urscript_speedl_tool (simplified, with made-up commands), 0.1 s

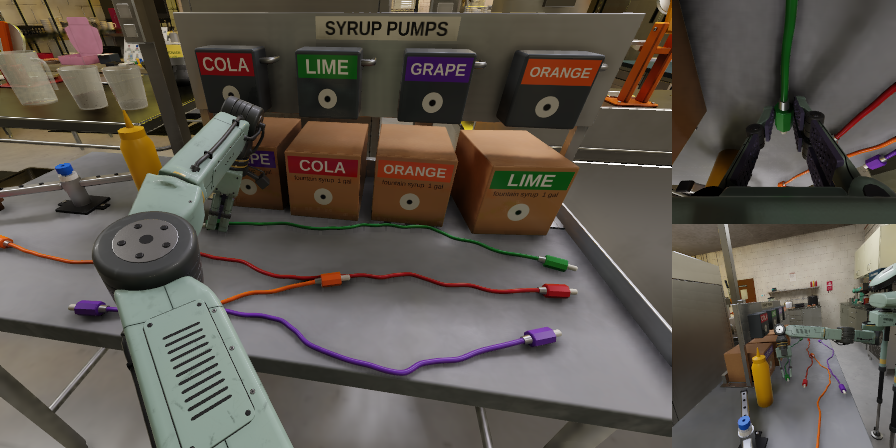R -274 404 594, -37 93 -6, 16 0 -99, 24. Camera 430, 0 57 82, 100 0 0

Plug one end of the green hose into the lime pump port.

speedl(in_tool([-0.023, 0.001, -0.071, 0.02, -0.01, 0.04]), a=5)
rq_move(255)
